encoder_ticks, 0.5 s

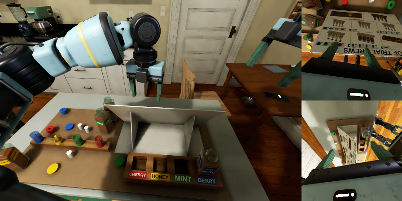R joints 134 29 -94 59 -61 104 -74, 570 -210 415, -9 24 -97, -94 -33 1, 110. L joints 118 28 -81 90 98 -103 64, 511 131 305, -1 0 -100, 2 -100 0, 80. Torso joints 457. Base. Head 15 40. Camera 165 22 583, 74 20 -64, 26 -97 0
3577,2379,979,2723,1359,3232,1210,110,3396,2370,1123,3070,3159,878,2775,80,457,0,0,2048,2218,2502

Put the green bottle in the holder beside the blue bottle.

3581,2379,980,2723,1359,3234,1211,110,3356,2576,1107,3107,3117,901,2541,80,456,0,0,2048,2217,2503
